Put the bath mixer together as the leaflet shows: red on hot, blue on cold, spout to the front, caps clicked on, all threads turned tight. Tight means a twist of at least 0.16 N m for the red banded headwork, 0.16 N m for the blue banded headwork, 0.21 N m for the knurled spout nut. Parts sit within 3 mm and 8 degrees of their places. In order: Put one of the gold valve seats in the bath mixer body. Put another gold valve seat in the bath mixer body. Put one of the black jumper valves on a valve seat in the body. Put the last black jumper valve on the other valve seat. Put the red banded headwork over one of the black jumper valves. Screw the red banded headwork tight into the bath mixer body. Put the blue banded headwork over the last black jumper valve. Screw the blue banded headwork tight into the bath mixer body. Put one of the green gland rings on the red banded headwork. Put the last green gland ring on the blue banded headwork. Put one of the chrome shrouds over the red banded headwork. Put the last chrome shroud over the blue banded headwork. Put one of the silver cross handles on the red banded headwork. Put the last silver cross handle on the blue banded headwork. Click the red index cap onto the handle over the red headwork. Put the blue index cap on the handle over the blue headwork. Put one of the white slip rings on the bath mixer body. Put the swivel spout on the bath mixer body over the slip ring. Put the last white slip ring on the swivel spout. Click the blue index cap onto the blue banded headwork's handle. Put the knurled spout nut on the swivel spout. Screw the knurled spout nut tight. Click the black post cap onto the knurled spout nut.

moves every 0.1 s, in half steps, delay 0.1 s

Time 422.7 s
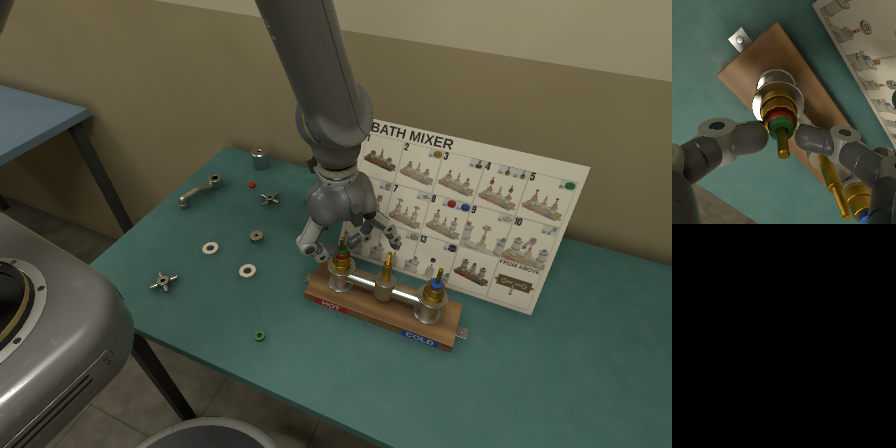C544 R506633369507600503589492545023t500474658i530602673m500521660r470601673e468475337

Ri500515489r500516489
Ri500510492r500513490
Ri500507494r500510492
Rr500506495
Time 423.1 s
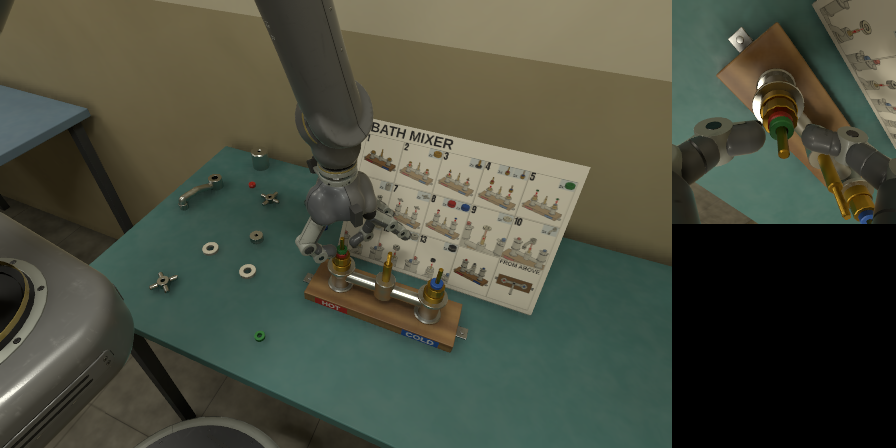C544 R506633369507600503589492545027t500473658i530620661m500524660r470619662e468475337

Ri500502498
hold
R500498500i500501499
R500488500
R499478497
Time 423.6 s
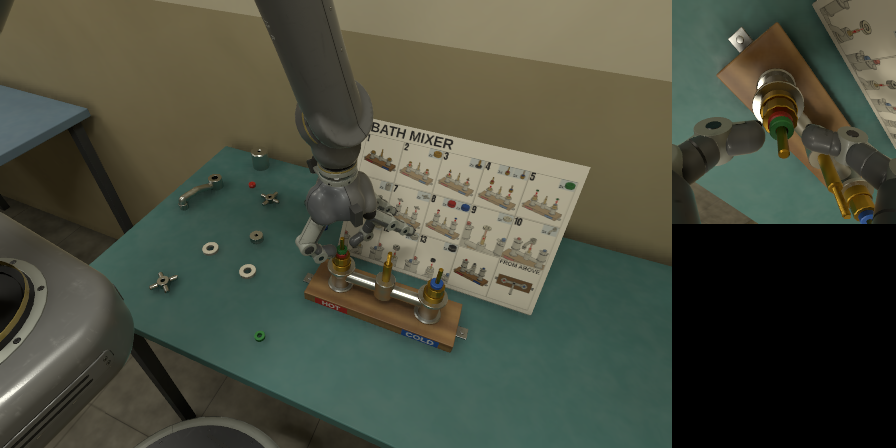C544 R506632369507600503589492545027t500473658i530624657m500524660r470625657e468475337

R503472488500506500500
R507468477500512500500m500501500
R511474457500524500500
R510484437499538502500
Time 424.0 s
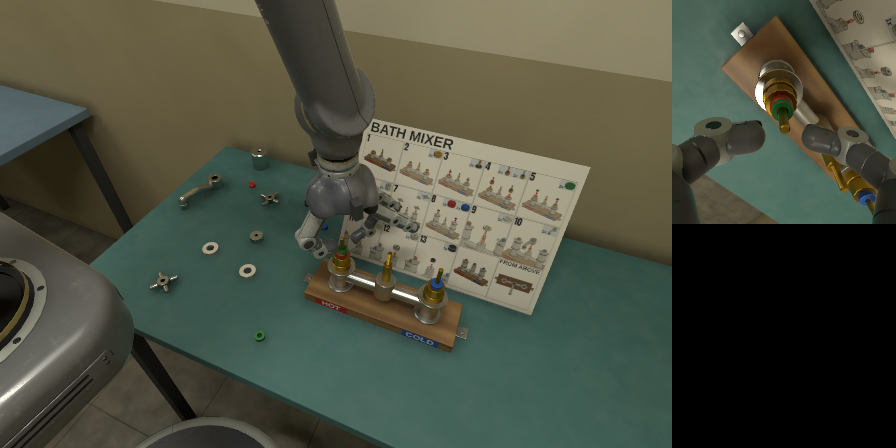C544 R507626365508600503592492539028t500473658i530625657m500524660r470625657e465470331

R497498432499548502500
R483514435500556500500
R465528449500558500500
R450538463500556500500
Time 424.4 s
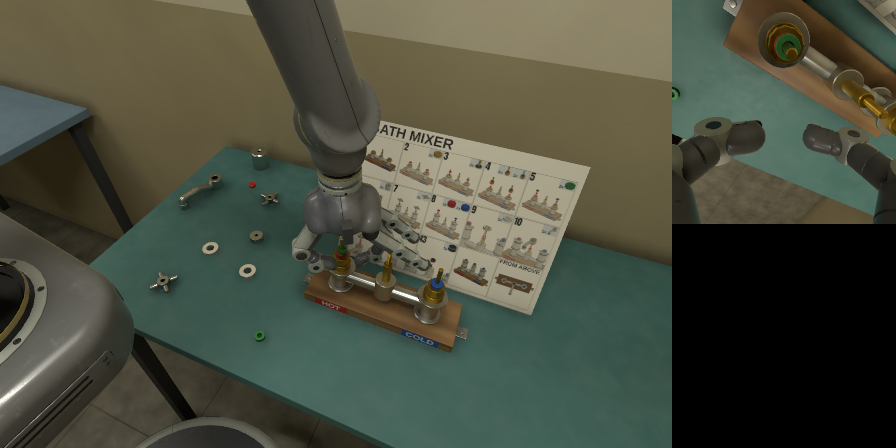C544 R504627350507600500600493500028t500473658i530625657m500525660r470625657e463468331

R439546475498552499500
R428552486498546499500
R422552495500540500500
R421552498500536500500
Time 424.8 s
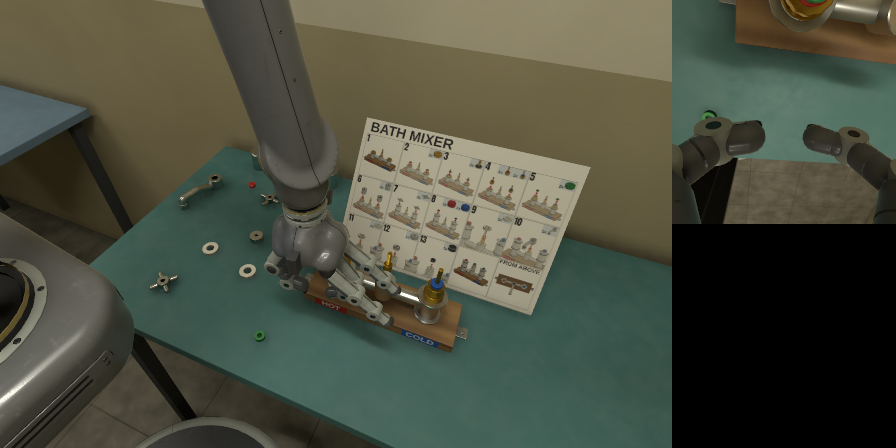C544 R490638346507600497592493462028t500473658i530625657m500525660r470625657e462474340

R419554497500530500500
R421554494500526500500
R434548486500520500500
R452542481500512500500
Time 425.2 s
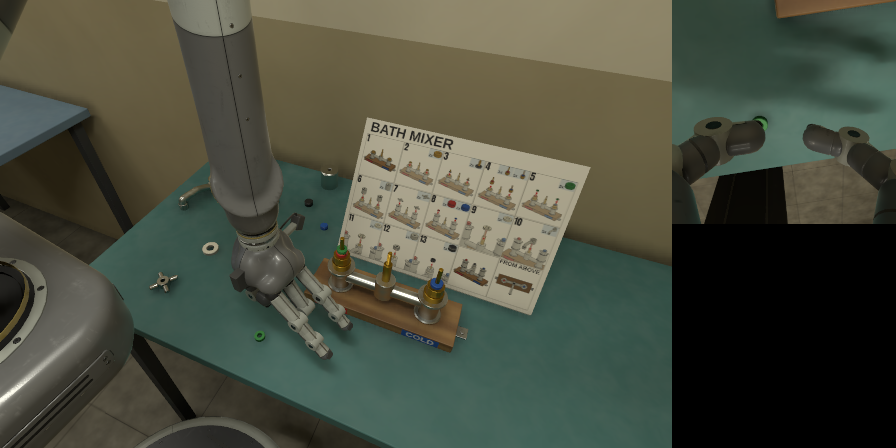C544 R472649345506600495581492442028t500473658i530625657m500525660r470625657e465483350

R471532480502506501500
R488522487
R497512492
hold
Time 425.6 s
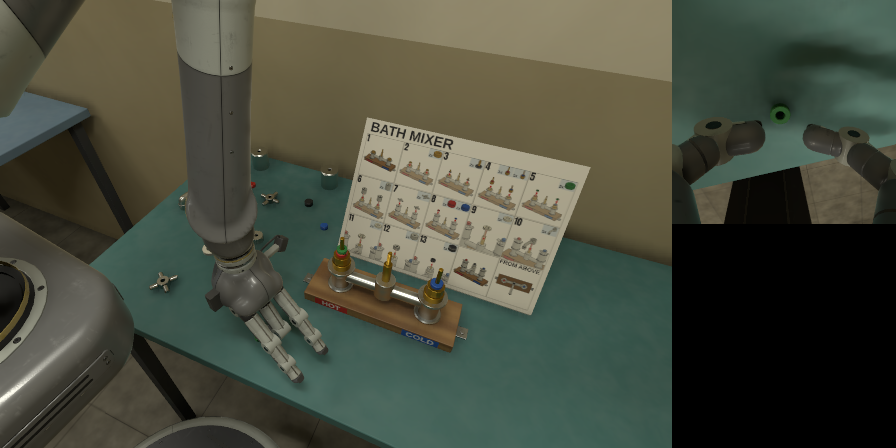C544 R467656341506600495578492438028t500473658i530625657m500525660r470625657e471488351

hold
hold
R500506500
R500516500
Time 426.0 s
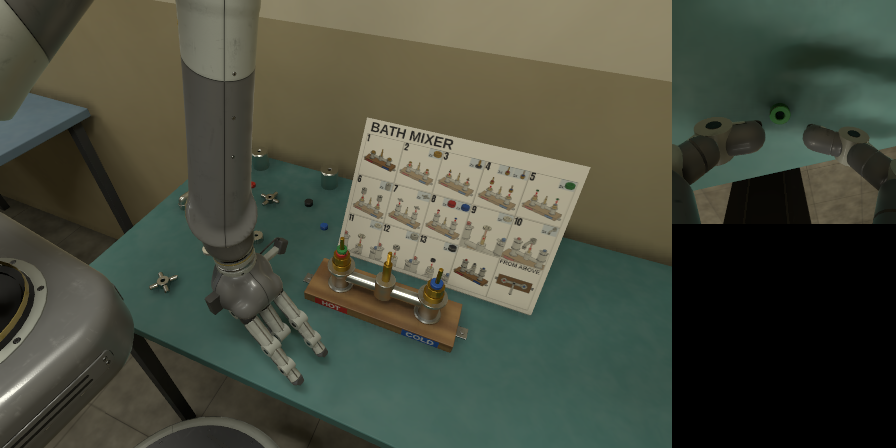C544 R467656341506600496578493438028t500473658i530625657m500525660r470625657e472490351

R500524500
R500528500
R500524500e508528516
R500516500e501518513
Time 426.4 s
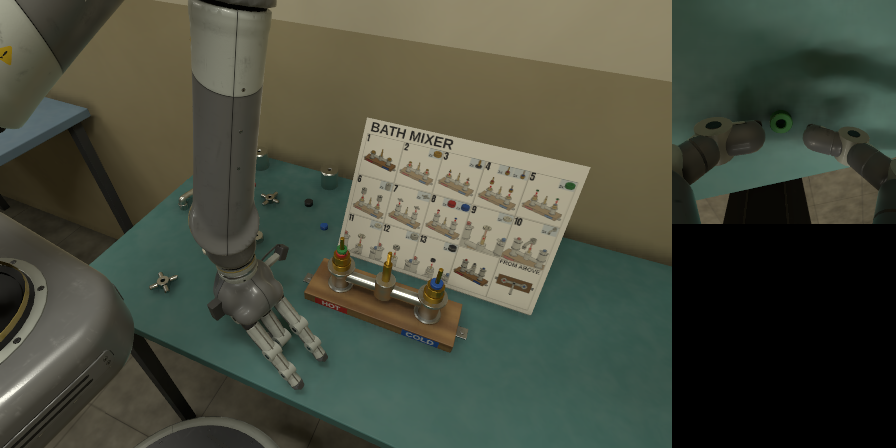C544 R467662341506600495578493438028t500473658i530625657m500525660r470625657e475496354

R500508500e502510505
Re502504501
hold
Rt500504500m500495500
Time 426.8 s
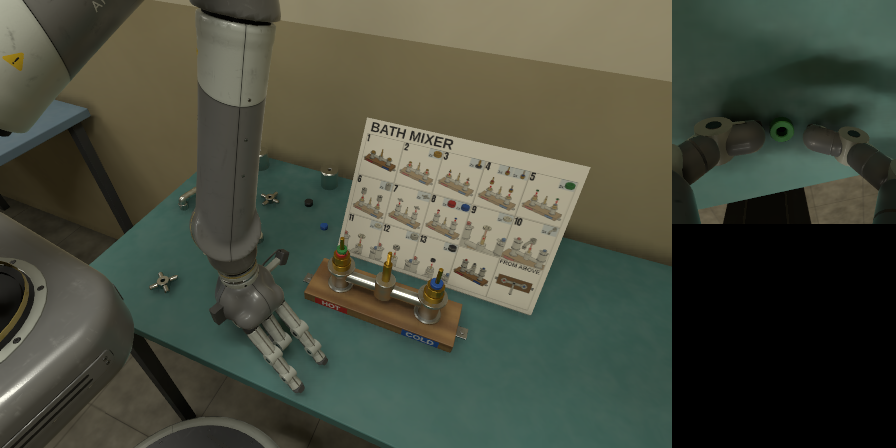C544 R467663341506600495578493438028t500473658i530625657m500525660r470625657e476497354

Rt500505500
Rt500505500m500495500
Rt500504500m500495500
Rm500495500
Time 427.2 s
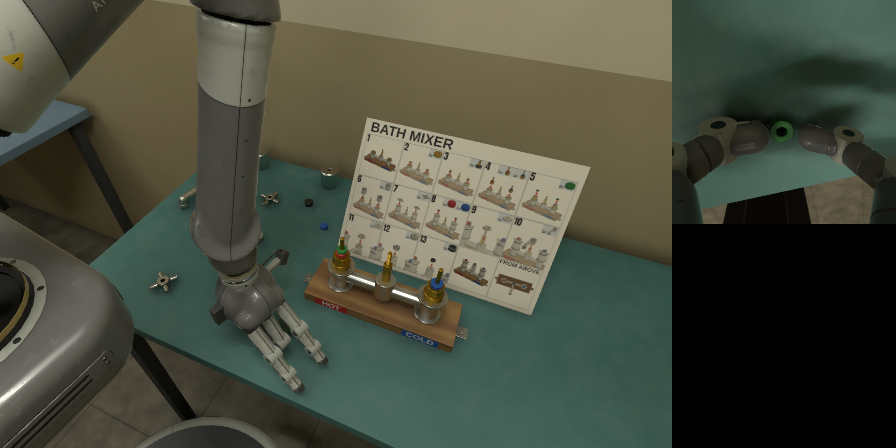C544 R467663341506600495578493438019t500478658i530625657m500520660r470625657e476497354

Rt500503500m500495500
Rt500503500m500495500
Rt500501500m500499500
Rt500501499i500499501m500497498r500499501
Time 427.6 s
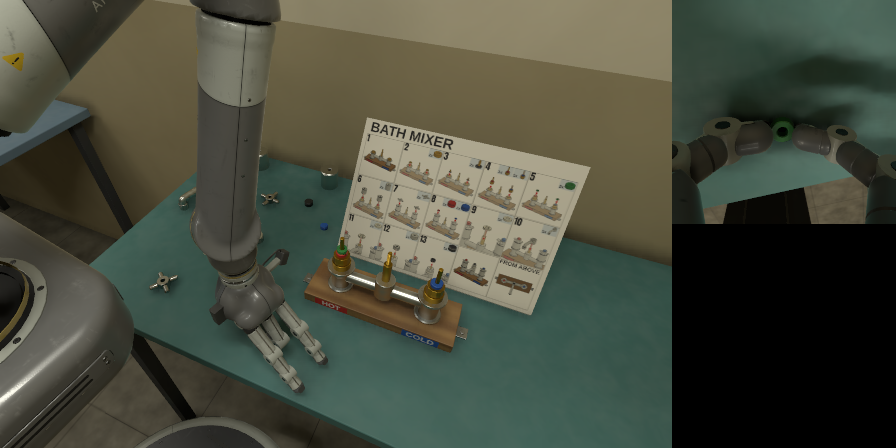C544 R467663341506600495578493438013t500480658i530625657m500516661r470625657e476497354

Rt500502498i500496504m500495497r500496503
Ri500494505m500495497r500494505
Rt500503499i500493506m500494498r500494505
Rt500503498i500492506r500492506
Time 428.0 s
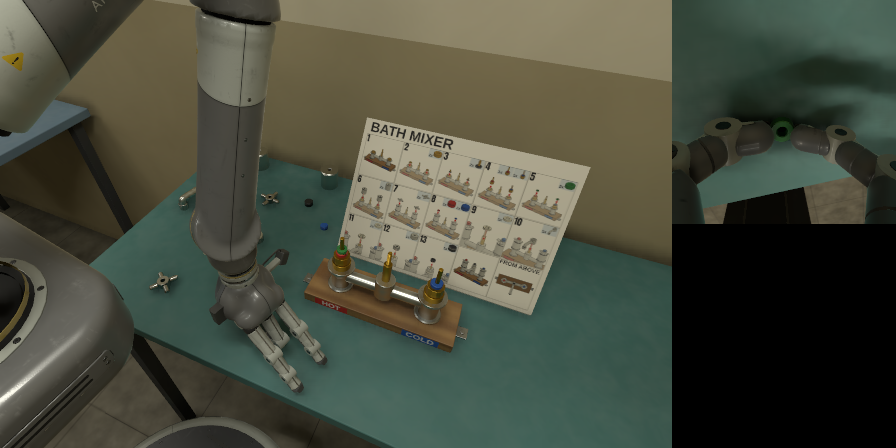C544 R467663341506600495578493438012t500480658i530620660m500515660r470620661e476497354

Rt500504498i500492506m500493497r500492506
Ri500492506m500492497r500492506
Rt500505498i500492505m500491496r500492505
R500496500i500492505r500492505
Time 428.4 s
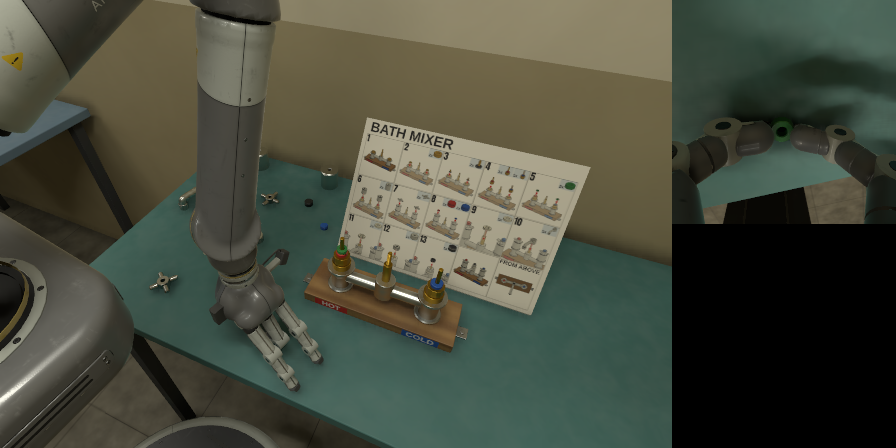C544 R467663341506600495578493438012t500480658i530613666m500515660r470612667e476497354

R500490500i500492505r500492505
R500484500i500492505m500492496r500492505
R504478500i500492504r500493504
R518470499498498499500
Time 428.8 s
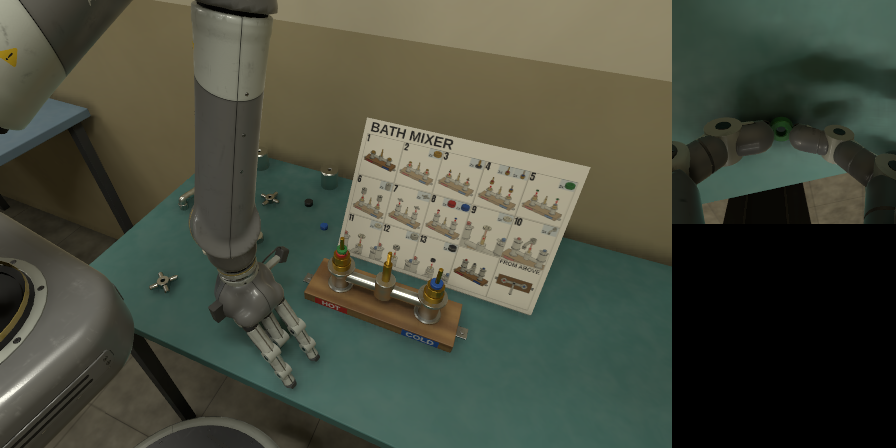C544 R467661341506600496578493438011t500480658i530603672m500514660r470603673e474494353

R535464499498496499500
R555458497500492500500i500496501
R574454489500488500500
R581452485500484500500
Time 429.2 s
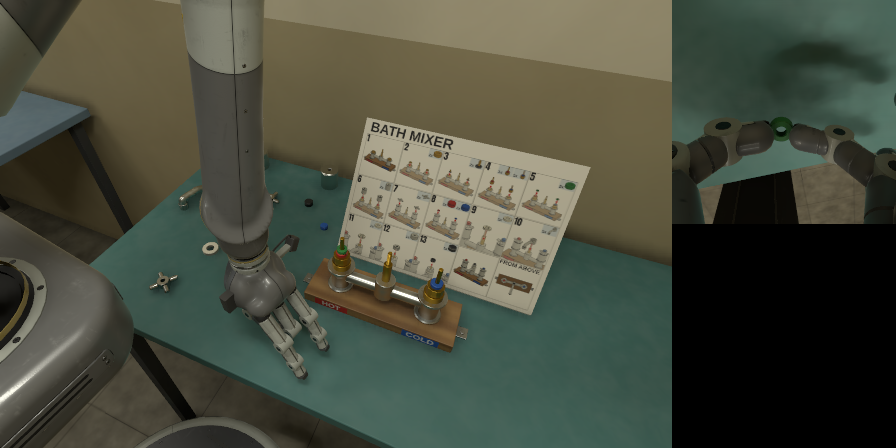C544 R477652340507600496581492442011t500480658i530596676m500514660r470599675e471483345

R584450484500482500500
R584450484500478500500
R581450485500476500500
R581448487498474499500
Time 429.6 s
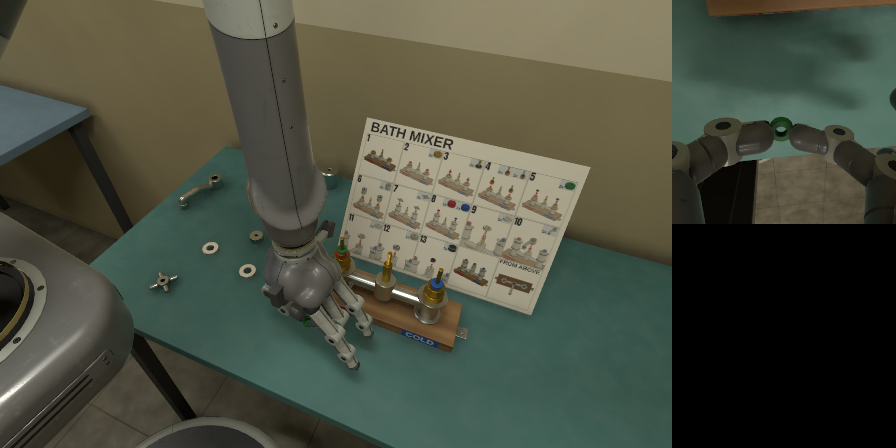C544 R493642337507600497588492454011t500480658i530594676m500514660r470599675e471476335

R582448490498472499500
R582450494500470500500
R581452498500468500500
R580452504500466500500
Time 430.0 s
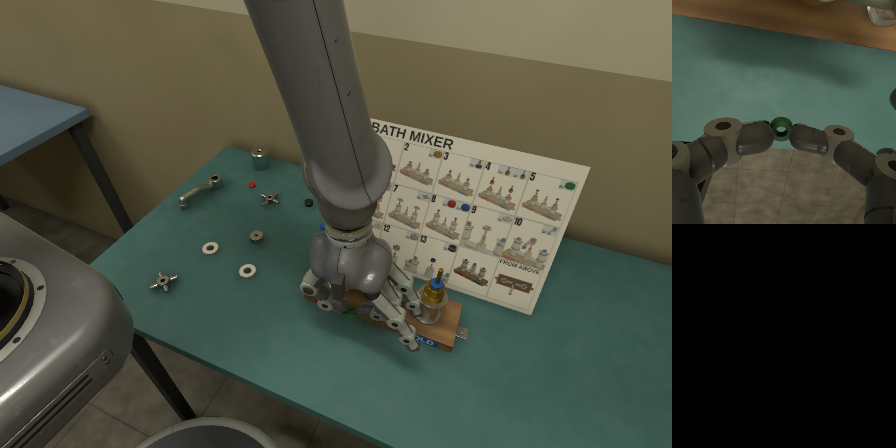C544 R512630335508600498596492474011t500480658i530594676m500514660r470599675e471470324

R578454510500464500500
R577458518500462500500
R576462526500460500500
R574468536500458500500
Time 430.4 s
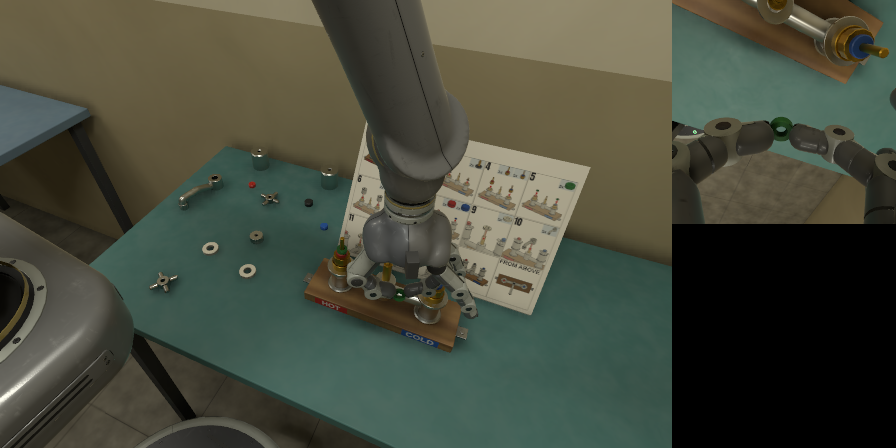C544 R531619338508600501599492506011t500480658i530594676m500514660r470599675e474469314

R566476544500458500500
R553488545500464500500
R539500542500472500500
R523506533501482498500
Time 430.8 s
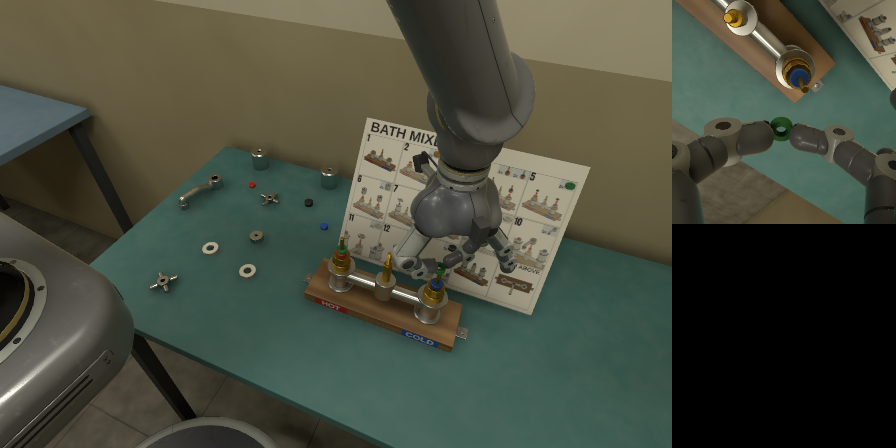C544 R545615347507600502593493535011t500480658i530594676m500514660r470599675e481474315

R511510522501490498500
R503508508
hold
hold
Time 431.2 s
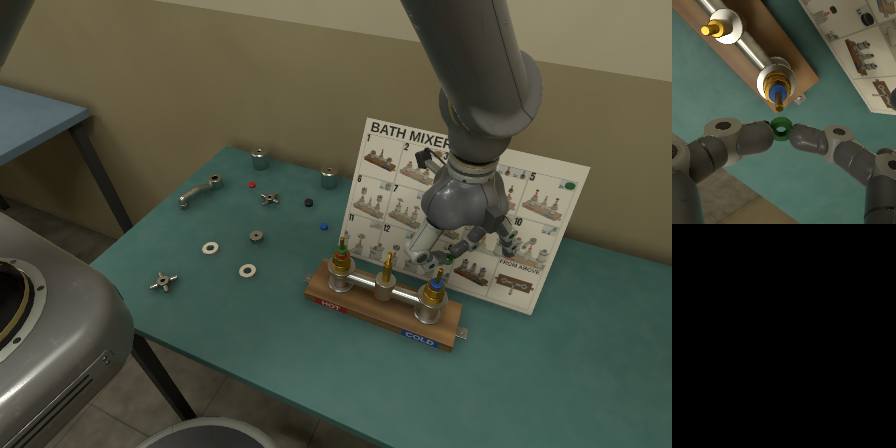C544 R547617351507600503590493542011t500480658i530594676m500514660r470599675e483476316

hold
R499506502
R499514502499500502500
R499522504498500506500
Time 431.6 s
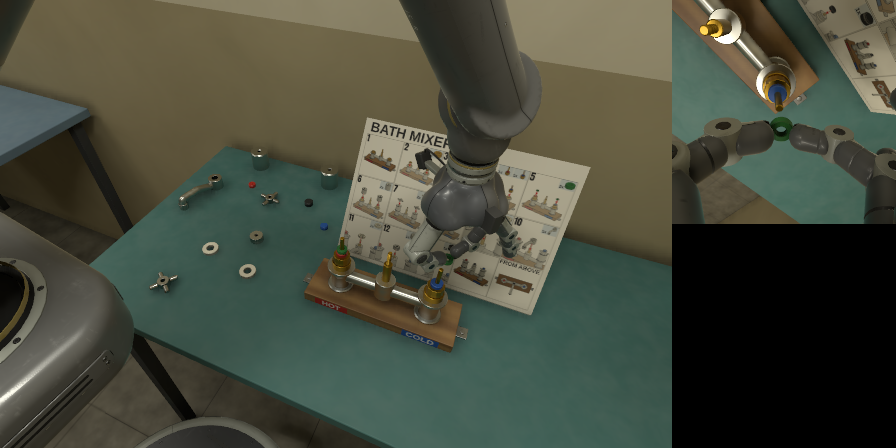C544 R547617351507600503591493542011t500480658i530594676m500514660r470599675e483477316

R498526506497500507500
R499524504
R500520500499500502500
R500518500
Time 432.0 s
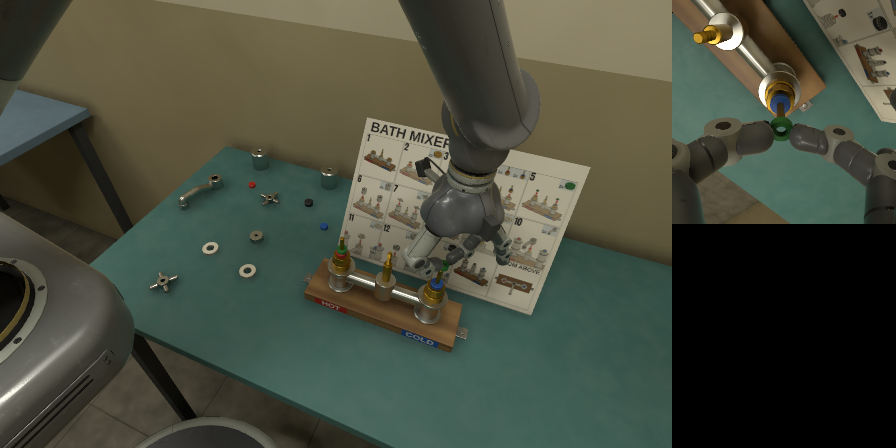C544 R547623352503600501591497542011t500480658i530594676m500514660r470599675e487481318

R500524500
R500532500
R500534500
R500528500
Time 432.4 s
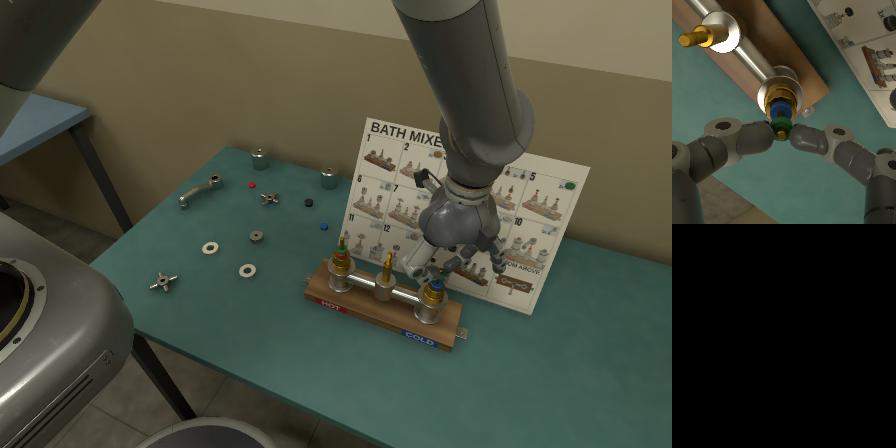C544 R547629352502600501591497542011t500480658i530594676m500514660r470599675e490485319

R500518500
R500508500
hold
hold
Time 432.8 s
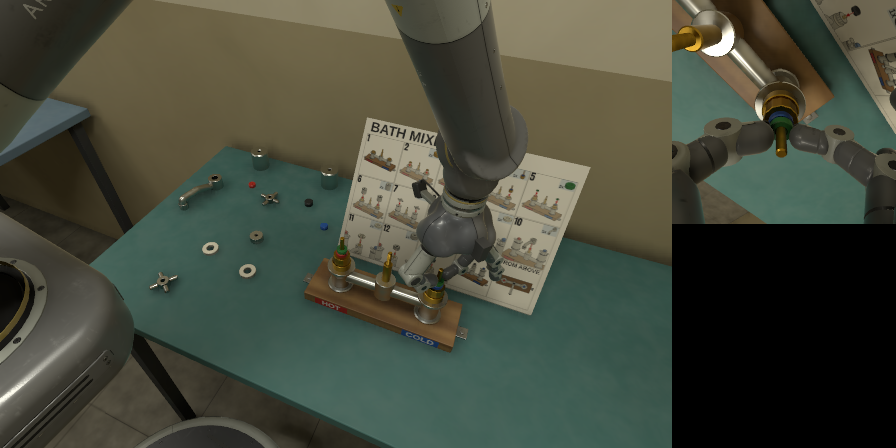C544 R547632352503600501591497542011t500480658i530594676m500514660r470599675e491486320

Rt500503498m500496498r500499500
Rt500499500m500499500r500501500
Rt500498500m500502500r500501500
Rt500497500m500503500
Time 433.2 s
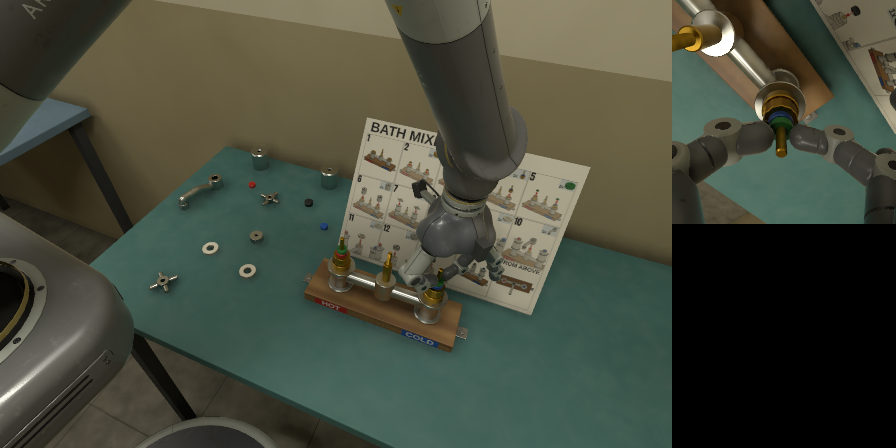C544 R547632352503600501591497542011t500479658i530594676m500514660r470599675e491486320

Rt500496500m500505500r500499500
Rt500494500i500512494m500509500r500510494
Rt500496500i500517491r500513492
Ri500521488m500505500r500515490
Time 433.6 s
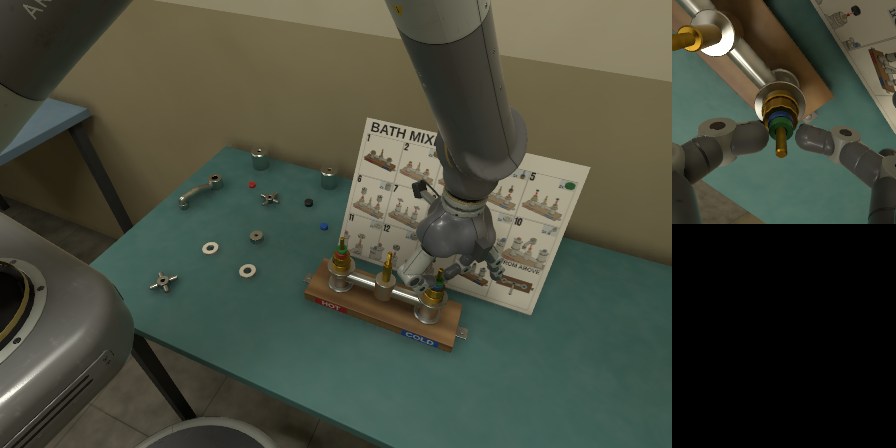C544 R547632352503600501591497542024t500474658i530603672m500522660r470607671e491486320

Ri500515491r500513491
Ri500511492r500512490
Ri500509493r500510492
Ri500507494
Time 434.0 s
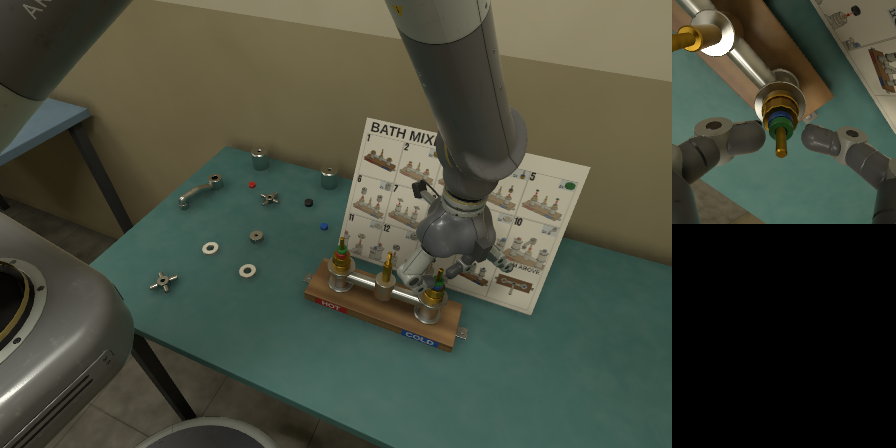C544 R547632352503600501591497542027t500473658i530620661m500524660r470620661e491486320

hold
Rr500503497
hold
R498494499
R498484499r500503497
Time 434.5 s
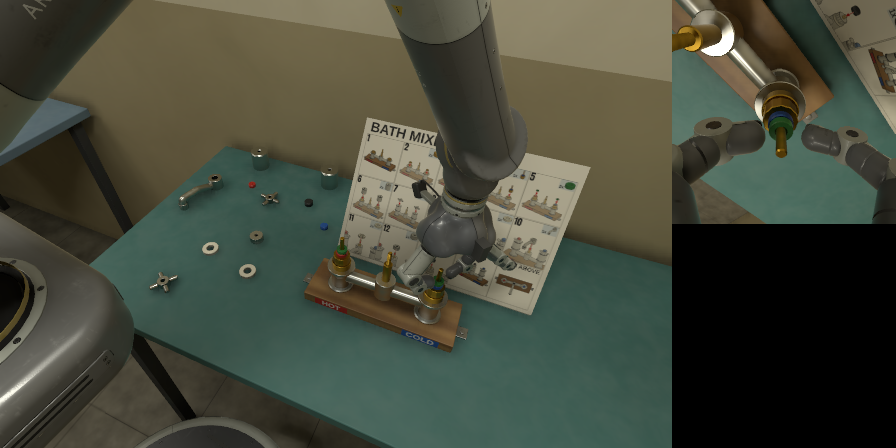C544 R547632352503600501591497542027t500473658i530624657m500524660r470622659e491486320

R494466500500498500500
R485448500500496500500
R467440502500490500500t500492500m500508500
R442440505498484499500t500488505m500517509
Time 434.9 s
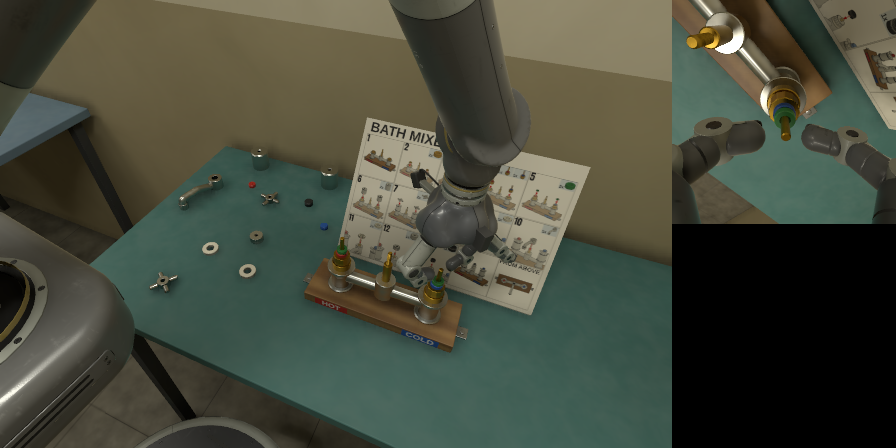C544 R545623352503600502590496544027t500473658i530624657m500524660r470622660e484478317

R423448510498478499500t500485509
R412462516498472499500
R407474523498468499500t500494505
R407482527497468501500m500501501
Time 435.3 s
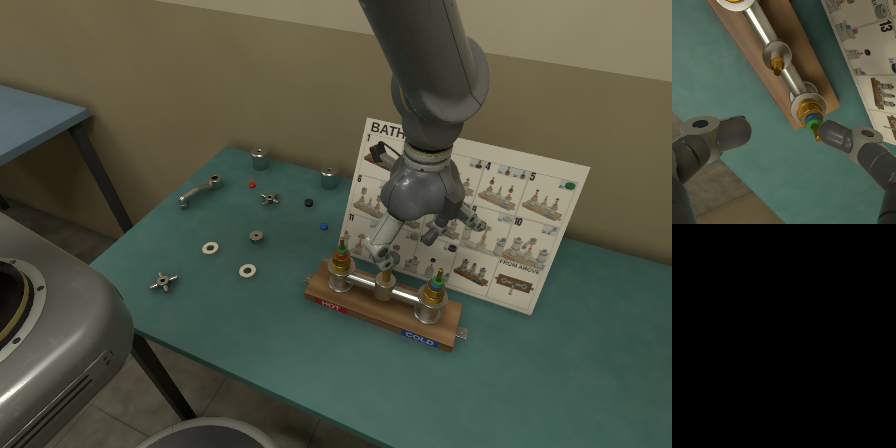C544 R527613354504600502579495561058t500459666i530624657m500540669r470622659e471467316

R409490532498466499500
R410496537498464499500
R412500542498464499500
R414504547498464499500t500499500
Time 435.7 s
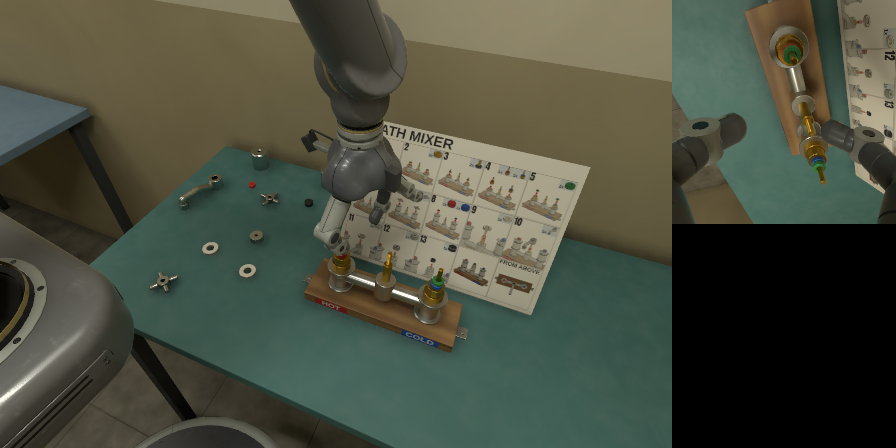C544 R506611362505600502560495580060t500458668i530624657m500541670r470622659e461463319

R419506551499464497500t500499500
R420510554499462497500
R423512557501462498500e488504525
R428514561501462498500
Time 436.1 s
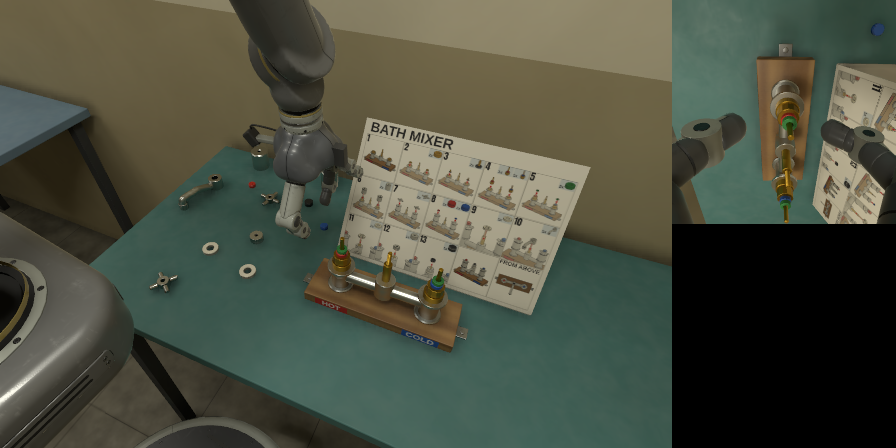C544 R488613374507600502534495594061t500457668i530624657m500541670r470622659e456462325

R433514564501462498500
R434516568501462498500
R438518572501462498500
R442518574501462498500
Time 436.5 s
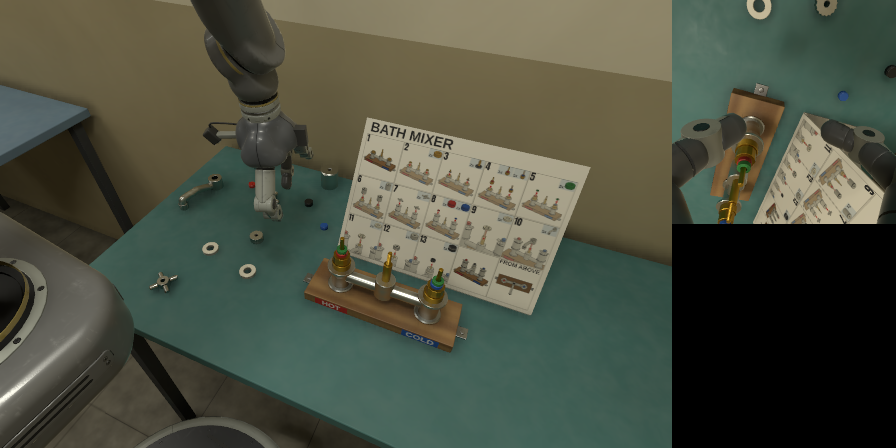C544 R475616387508600505509495599061t500457668i530624657m500541670r470622659e454464332

R446518575501464498500
R449518579503464499500
R454520583503462497500
R460520583503462497500
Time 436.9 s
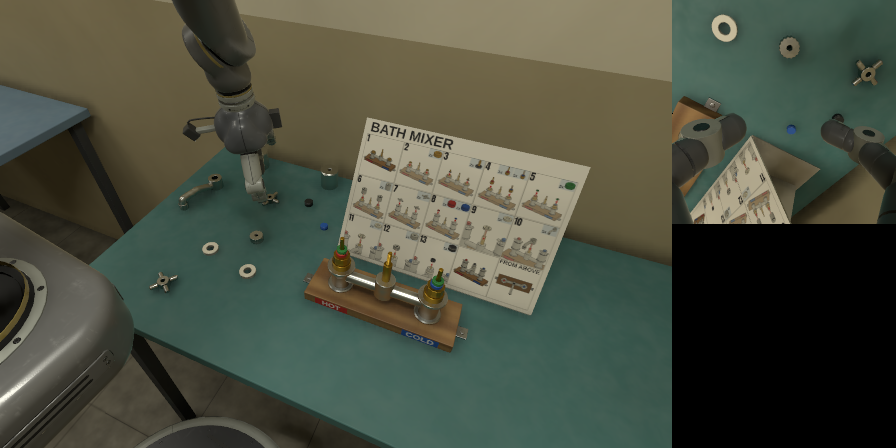C544 R461621406508599507476495597061t500457668i530624657m500541670r470622659e452472346

R462520584503464499500
R465520587504464500500
R468522589505464498500
R472522590503466497500
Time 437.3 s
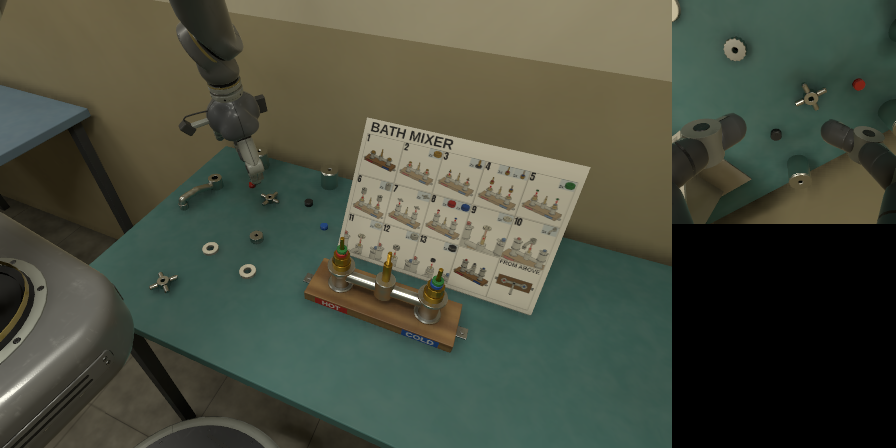C544 R453625426506599511449494586061t500457668i530624657m500541670r470622659e453482357

R476522592503466499500
R481522594504466500500
R486522594504468500500
R490522595504468500500
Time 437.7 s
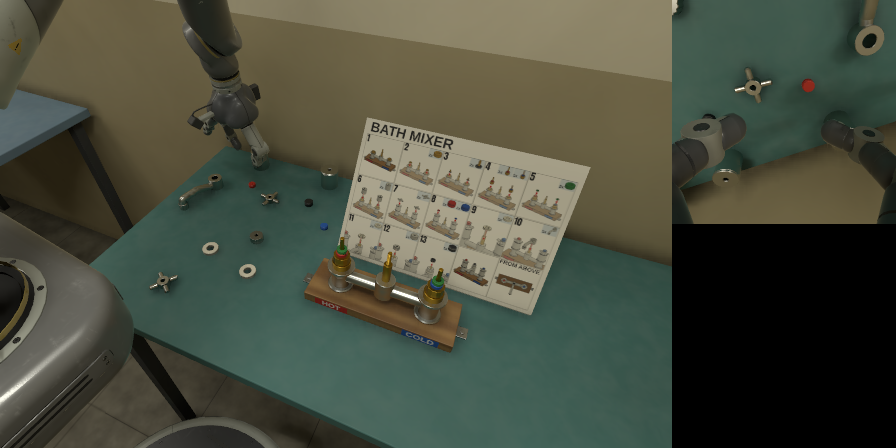C544 R448631447504599513428493569061t500457668i530624657m500541670r470622659e455496368

R492524594504470500500
R497528594505470498500
R500530586504474500500
R504530571504480500500
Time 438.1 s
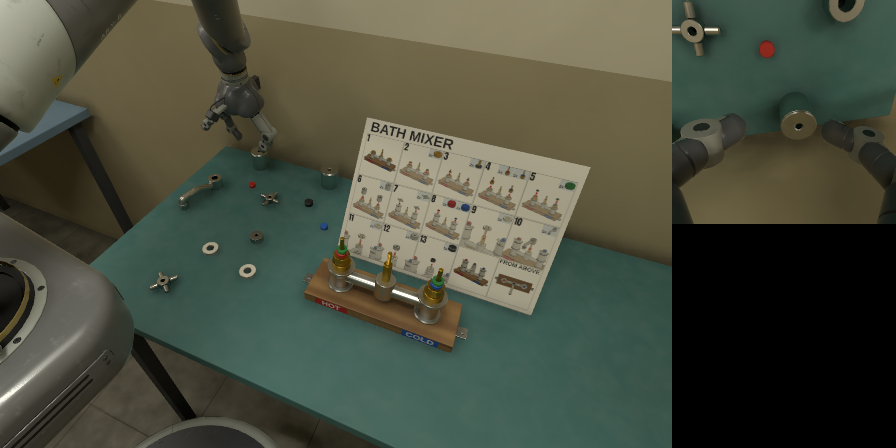C544 R446636466501599516415493552061t500457668i530624657m500541670r470622659e456510375

R504528549504486500500
R503524525
R503518510503498499500
R503508503
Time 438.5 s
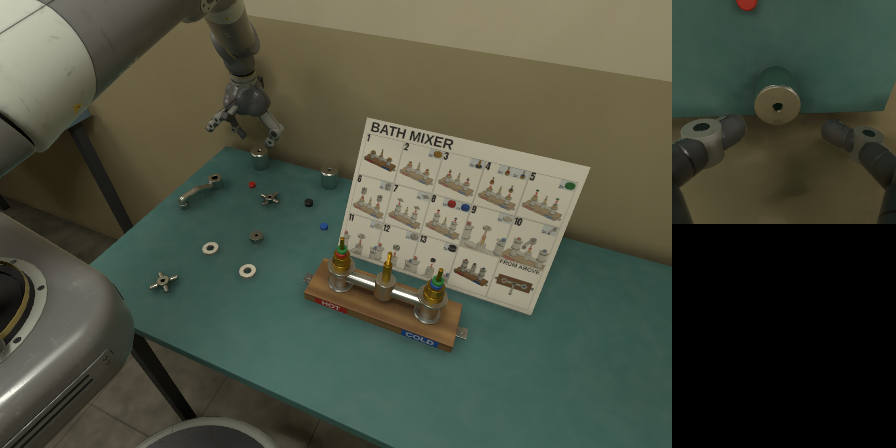C544 R447643477499599517410492542061t500457668i530624657m500541670r470622659e454525381

hold
hold
hold
R500506500
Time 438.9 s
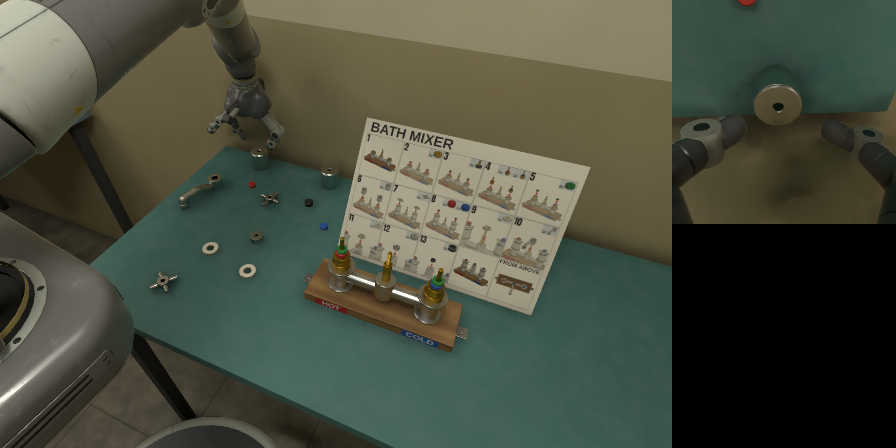C544 R447643477500598517410492542061t500457668i530624657m500541670r470622659e454525381

R500514500
R498526499
R498534499
R500538500
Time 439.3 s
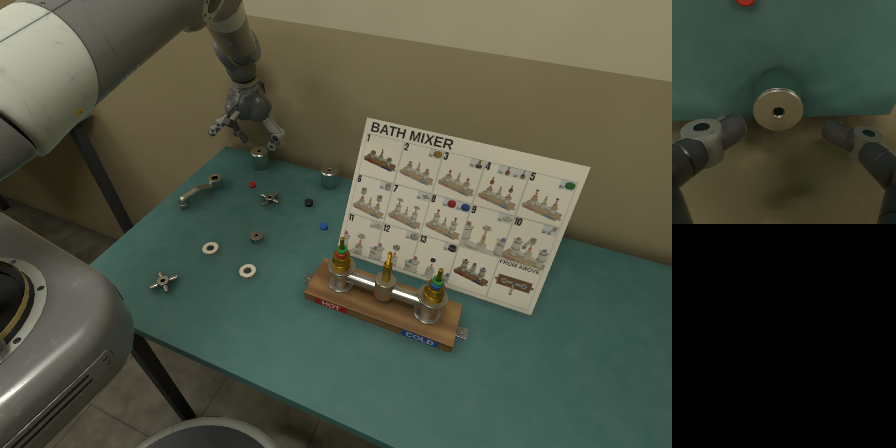C544 R447647477500599517410492542061t500457668i530624657m500541670r470622659e454528382

R502534501
R500528500
R500516500
R500508500
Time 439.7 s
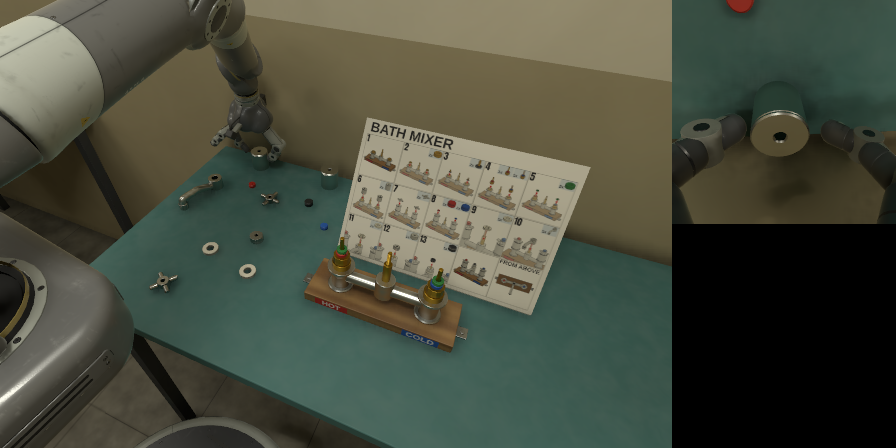C544 R447654478500599517410492542061t500457668i530624657m500541670r470622659e453533383

hold
hold
Rt500502497m500496493r500503497
Rt500505492m500495492
Rm500495493
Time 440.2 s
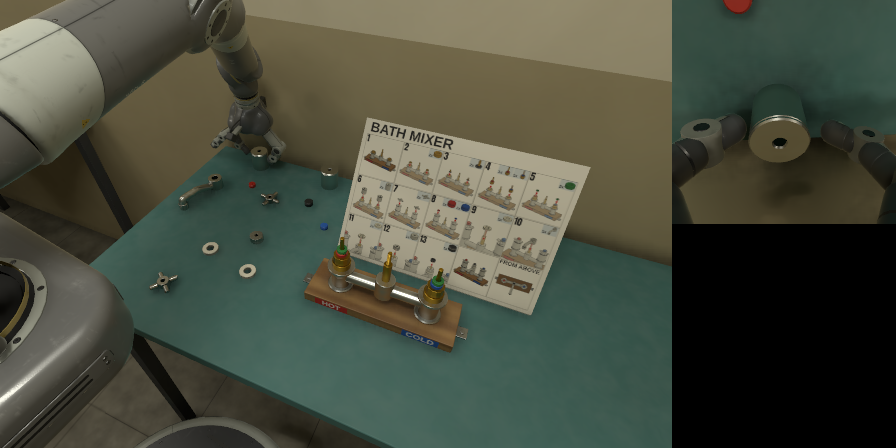C544 R447655478500598517410492542059t500457667i530624657m500540669r470622659e453533383

Rm500495495r500503497
Rt500501497m500495497
Rt500501498
Rt500502499m500495500
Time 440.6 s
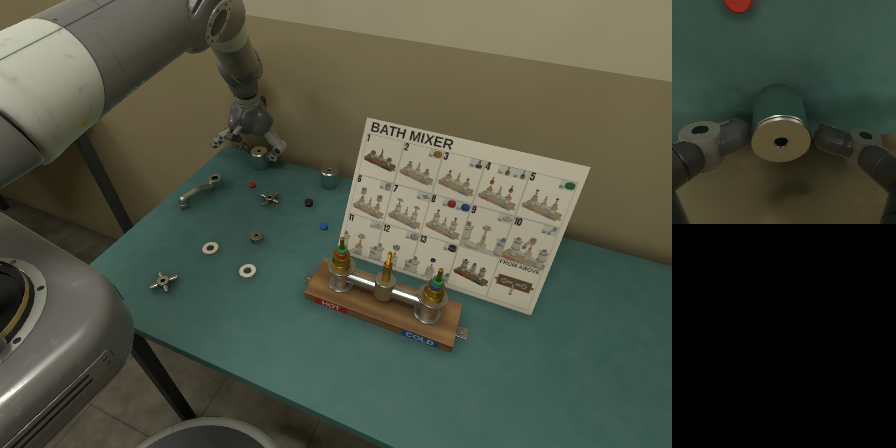C544 R447655478500598517410492542046t500462659i530624657m500532660r470621660e453533383

Rt500503499m500495500
Rt500499503m500500501
Rt500502502i500498502m500497498r500503498
Rt500505500i500494505m500492496r500499501
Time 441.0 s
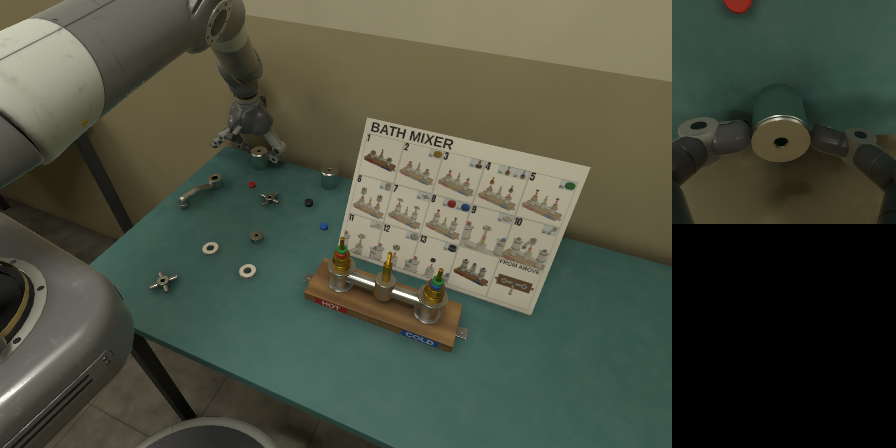C544 R447655478500598517410492542044t500463659i530624657m500530661r470621660e453533383

Rt500508498i500493506m500489495r500494505
Ri500492506r500492506
Rt500508496i500492506m500489497r500491507
Ri500492506r500492505
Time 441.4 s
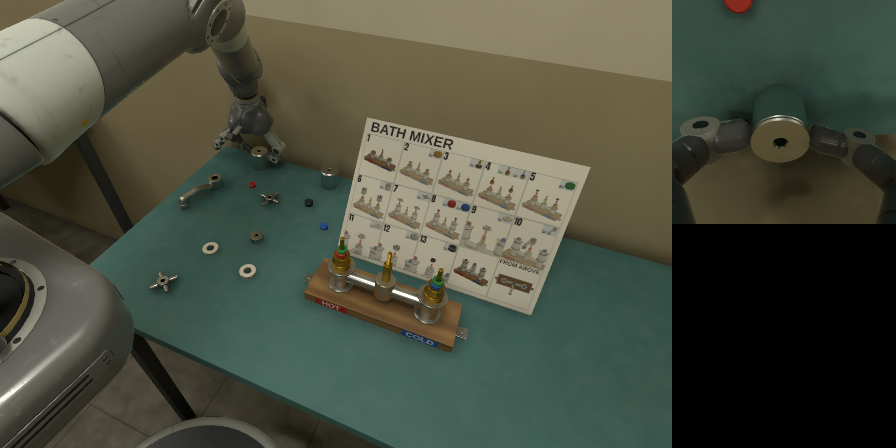C544 R447655478500598517410492542041t500464659i530617663m500529659r470615665e453533383

Ri500492505r500492505
Ri500492505r500492505
R501496498i500492505r500492505
R500492500i500492505r500492504
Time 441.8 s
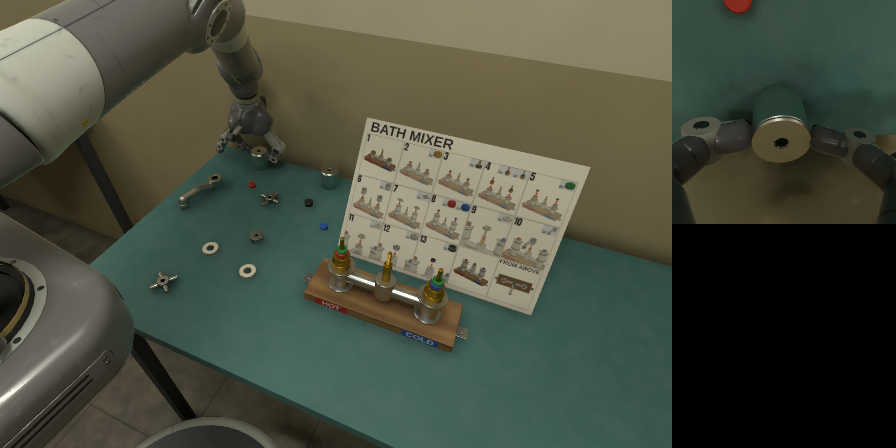C544 R447655478500598517410492542041t500465658i530608669m500529660r470607670e453533383

R500486500i500492505
R501482498i500493504r500496502e509488493
R502478494500502500500r500495502
R505474478500510500500
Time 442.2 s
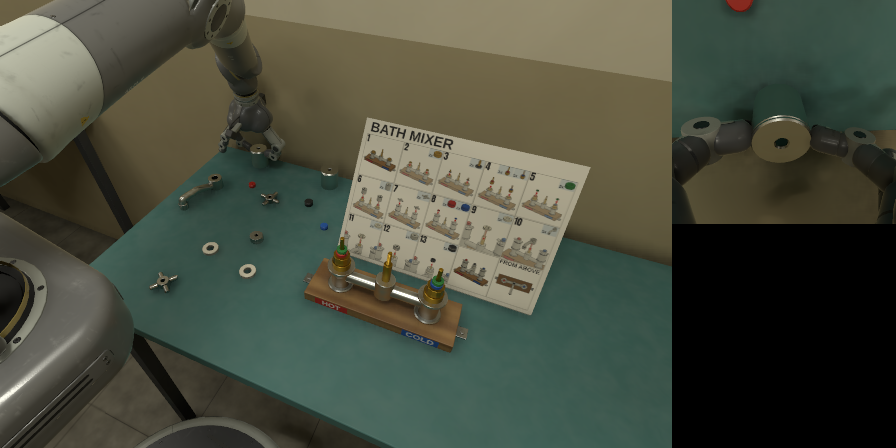C544 R447652477500598518410492542041t500465658i530599675m500529660r470599674e454531382

R508470460500520500500
R512468438499530502500
R516466424499538502500
R517468416500544500500
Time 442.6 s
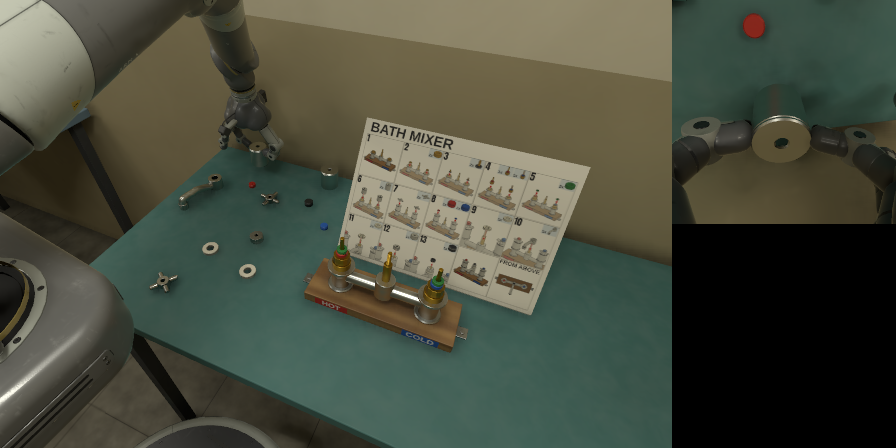C544 R450645467503598518419492558041t500465658i530597676m500529660r470595676e456514376

R514468413498544499500
R514466411497544501500
R516466412497544501500
R518466412498544499500
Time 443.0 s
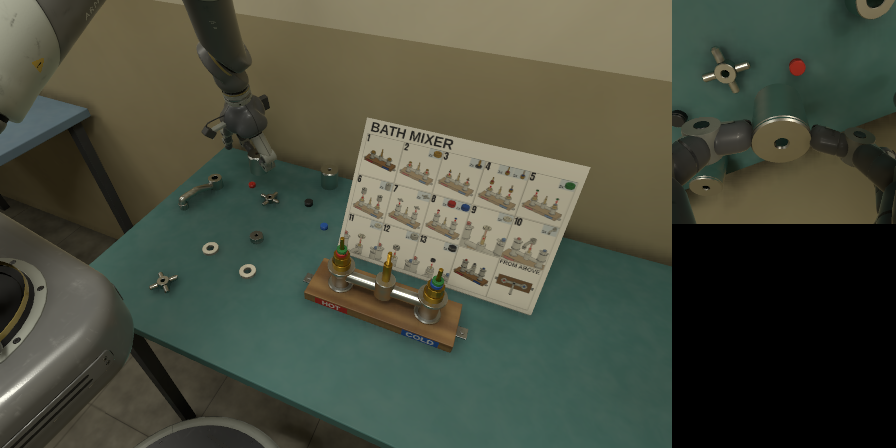C544 R453638447508598516444491582041t500465658i530597676m500529660r470595676e452495368

R517466414498544499500
R519464415497546501500
R523464417497546501500
R525466417496544500500
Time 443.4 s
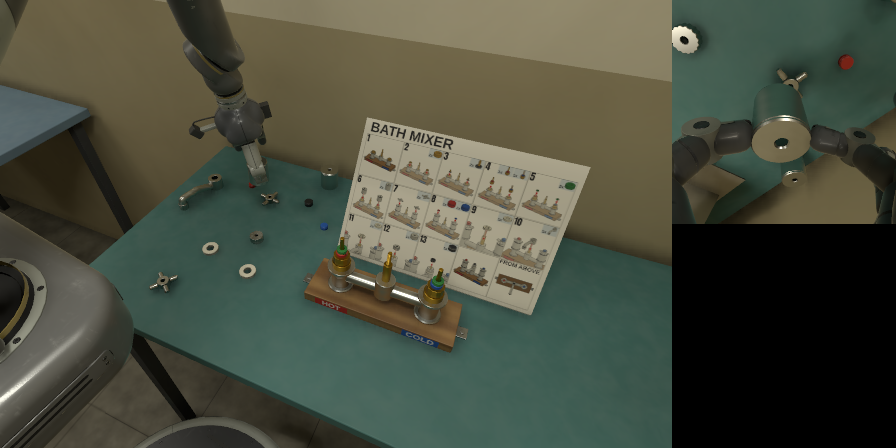C544 R457630428513598513476491597041t500465658i530597676m500529660r470595676e447481359

R525466417496544500500
R529464419498546499500
R532464420498546499500
R536466422497544501500
